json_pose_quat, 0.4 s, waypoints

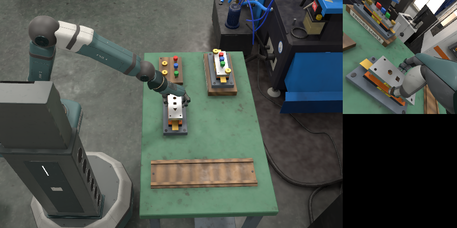R 95 -513 82, -1 0 -100, 5 -100 0, 50, tips 15 14 125, 24 79 125, 6 79 126. Base. Camera -780 -506 1171, 60 1 -80, 2 -100 1
{"arm": {"position": [0.095, -0.513, 0.082], "rotation": [0.000, -1.000, -0.026, 0.005], "gripper": 0.050, "thumb": [0.015, 0.014, 0.125], "index": [0.024, 0.079, 0.125], "middle": [0.006, 0.079, 0.126]}, "base": [0.000, 0.000, 0.000]}

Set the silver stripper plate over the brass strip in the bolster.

{"arm": {"position": [0.095, -0.513, 0.081], "rotation": [-0.001, -1.000, -0.022, 0.000], "gripper": 0.035, "thumb": [0.017, 0.044, 0.117], "index": [0.023, 0.064, 0.122], "middle": [0.006, 0.063, 0.121]}}
